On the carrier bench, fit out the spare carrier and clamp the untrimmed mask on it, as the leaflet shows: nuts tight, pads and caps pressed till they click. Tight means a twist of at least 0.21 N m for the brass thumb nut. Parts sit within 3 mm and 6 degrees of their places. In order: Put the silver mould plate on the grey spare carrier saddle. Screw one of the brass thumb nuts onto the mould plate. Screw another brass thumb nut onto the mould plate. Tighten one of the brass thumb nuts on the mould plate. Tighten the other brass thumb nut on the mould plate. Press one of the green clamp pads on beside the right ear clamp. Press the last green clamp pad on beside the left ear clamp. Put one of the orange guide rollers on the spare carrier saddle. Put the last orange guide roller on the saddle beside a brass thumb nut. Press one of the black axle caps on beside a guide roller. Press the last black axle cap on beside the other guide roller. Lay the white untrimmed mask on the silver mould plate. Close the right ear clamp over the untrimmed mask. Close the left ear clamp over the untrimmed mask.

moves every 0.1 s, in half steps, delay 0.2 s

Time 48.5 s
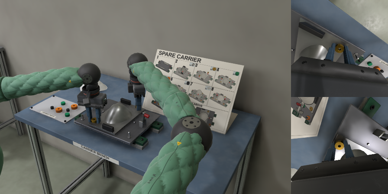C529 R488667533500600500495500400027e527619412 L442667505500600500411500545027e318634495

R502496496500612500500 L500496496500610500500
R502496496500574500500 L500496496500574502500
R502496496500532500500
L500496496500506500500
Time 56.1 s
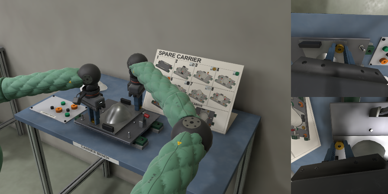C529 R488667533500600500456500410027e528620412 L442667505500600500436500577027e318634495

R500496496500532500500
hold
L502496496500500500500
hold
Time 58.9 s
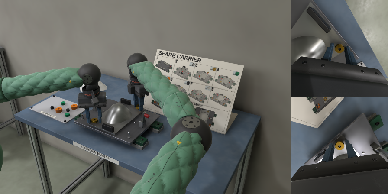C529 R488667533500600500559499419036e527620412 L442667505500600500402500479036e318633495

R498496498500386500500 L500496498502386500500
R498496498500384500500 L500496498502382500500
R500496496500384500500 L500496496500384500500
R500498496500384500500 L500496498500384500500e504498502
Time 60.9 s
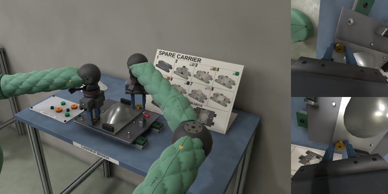C529 R488667533500600500400500498036e528624412 L442667505500600500539500592036e318629494

hold
R500494496500500500484 L500496496500500500485
hold
hold
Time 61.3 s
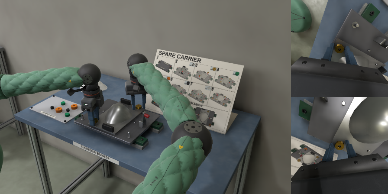C529 R488667533500600500401500484036e528624412 L442667505500600500526500596036e317629494

hold
hold
hold
R500498498500522500500 L500496496500522500490
R500498498500564500490 L500496496500564500500e510506503
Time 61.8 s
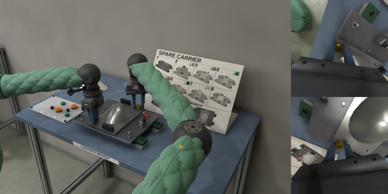C529 R488667533500600500401500484027e528623412 L442667505500600500526500597027e317629494

R500498498500600500500 L500496496500600500500
R500498498500616500500 L500496496500616500500
R500498498500616500500 L500496496500616500500e510510503
R500498498500616500500 L500496496500616500500
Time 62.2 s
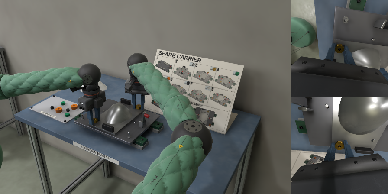C529 R488667533500600500409500542027e528623412 L442667505500600500576500565027e318630494

R500498496500616498500 L500496496500616500500
R500498496500616498500 L500496496500616500500e510510503
R500498498500616500500e481512510 L500496496500616500500
R500498498500616500500 L500496496500618500500e508506503
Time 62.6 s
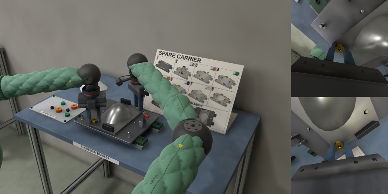C529 R488667533500600500469500595027e528622412 L442668505500600500599500490027e318631495

R500498498500618500500e478514513 L500496496500618500500
R500498498500616500500 L500496496500616500500e508504503
R500498498500614500500e478516513 L500496496500614502500
R500498498500616500500 L500496496500616500500e508500501
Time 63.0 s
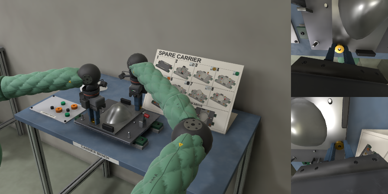C529 R488667533500600500540500592027e528622412 L442668505500600500567500426027e318631495

R500498498500616500500 L500496496500616500500
R500498498500614500500 L500496496500614500500
R500498498500616500500 L500496496500616500500
R500498498500614498500 L502496496500614500500e509508505
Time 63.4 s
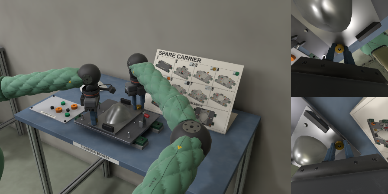C529 R488667533500600500597500522027e527623412 L442668505500600500481500402026e318633495

R500498498500614498500 L500496496500616502500
R500498498500616498500 L500496496500616502500
R500498498502616500500 L500496496500614500500e510512503
R500498498502614500500e485510508 L500496496498614500500
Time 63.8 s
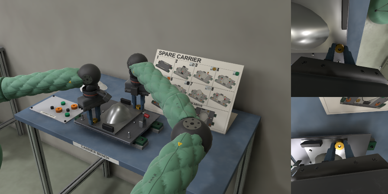C529 R488667533500600499583500444027e527621412 L442668505500600501415500448026e318633495

R500498498500616500500 L500496496498616500500e508508503
R500498498500616500500e481514510 L500496496500618502500
R500498498500614500500 L500496496500614500500e508502503
R500498498500616498500 L500496496500616500500
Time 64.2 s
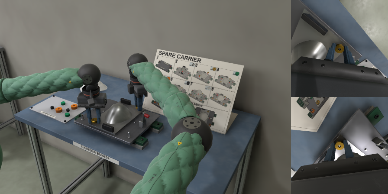C529 R488668533500600500516500401027e528619412 L442668505500600500403500526026e318635495

R500498498500616498500 L500496496500616500500
R500498498500616500500e476508513 L500496496500616502500e508508503
R500498498500594500500 L500496496500594502500
R500498498500554500500 L500496496500554500500
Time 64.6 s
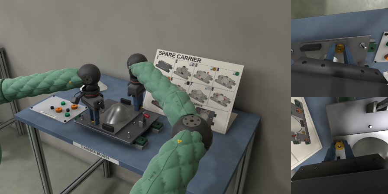C529 R488668533500600500439500421027e527618412 L442668505500600500453500588026e318635495

hold
hold
hold
R500496496500500500500
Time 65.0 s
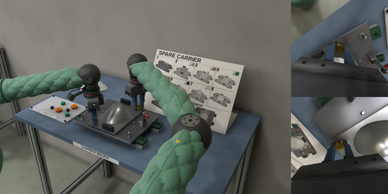C529 R488668533500600499422500438027e527618412 L442668505500600500475500597026e318635495

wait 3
R500496496500500500510 L500496496500500500510
R500496496500500500509 L500496496500500500509
hold
hold
R500498498502486500500 L500498498500488500500
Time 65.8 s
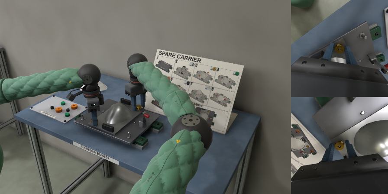C529 R488668533500600499422500438037e527618412 L442668505500600500475500597036e318635495

R500498498502448500500 L500498498500450500500
R500498498500412500500 L500496498500414500500
R499496496500396500500 L500496498500394500500
R499496496500394500500e482516512 L500496496500392500500e506498503
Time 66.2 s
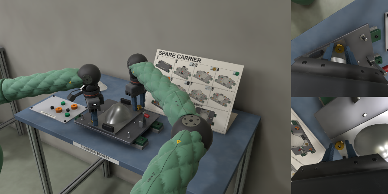C529 R488668533500600500432500427036e527618411 L442668505500600500462500592036e318635495

R502496496500394500500 L500496496500394500500
R500498496500394500500 L500496496500396500500
R500498496500392500500 L500498498500392500500
R500498498500392500500e483516510 L500496498500392500500e506500503
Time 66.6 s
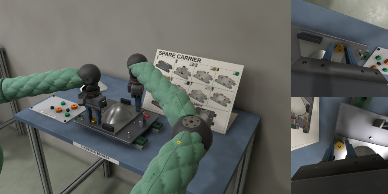C529 R488668533500600500500500400036e527619412 L442668505500600500409500541035e318634495

R500496498500396500500 L500496498502394500500
R500496496500396500500 L500496498502396500500
R500496496500392500500e483514510 L500498496500394500500e506500503
R500498498500392500500 L500496496500394500500
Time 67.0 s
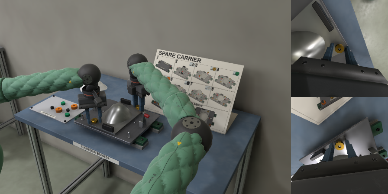C529 R488668533500600500569500427036e527620412 L442668505500600500406500467035e318634495

R498496498500392500500 L500496498500390500500
R499496496500394502500 L502496498500392500500
R500496496500394502500 L500496498500394500500e506500501
R502498496502394500500 L500496496502396500500
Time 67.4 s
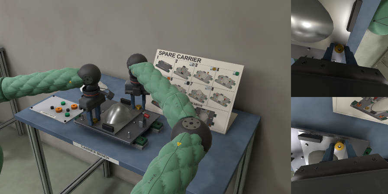C529 R488668533501600500600499496036e527621412 L442668505500600500455500411035e318633495

R500498496502392500500 L500496496502392500500
R500494498500396500500 L502494496500394498500
R500498498500394500500 L500498496500392500500e502500502
R500498498500392500500 L498498498500392500500
